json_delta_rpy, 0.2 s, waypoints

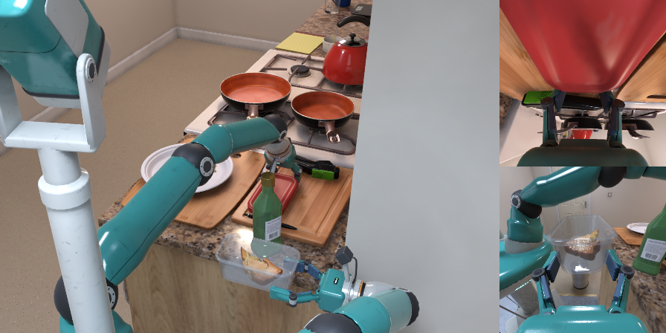R 429 176 119, -74 67 0, 67 74 0, 75. L 645 620 37, 34 35 -87, -71 71 0, 58. Camera 56 -599 938, 31 78 -54, 93 -37 0

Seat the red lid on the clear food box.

{"right": {"position": {"x": -0.3, "y": -0.1, "z": 0.4}, "rotation": {"roll": 0.2, "pitch": 0.0, "yaw": 0.0}, "grip": 0.69}, "left": {"position": {"x": -0.2, "y": 0.2, "z": 0.2}, "rotation": {"roll": -0.1, "pitch": -0.4, "yaw": 0.0}, "grip": 0.19}}
